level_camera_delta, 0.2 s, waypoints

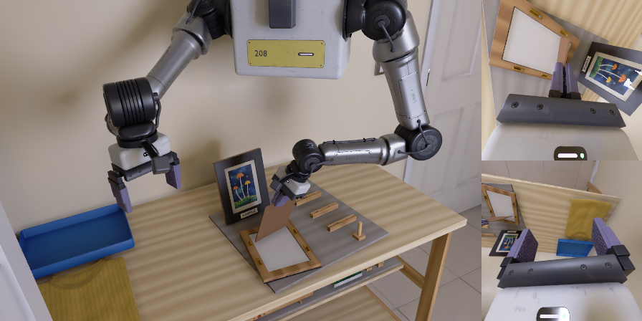R -194 374 595, 2 100 -3, -73 -1 -68, 94. L 72 652 941, -47 88 7, -55 -35 76, 2. Base. Camera 854, -3 47 88, 100 7 0

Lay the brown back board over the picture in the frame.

R500500500 L496506504500506500498 B500500500
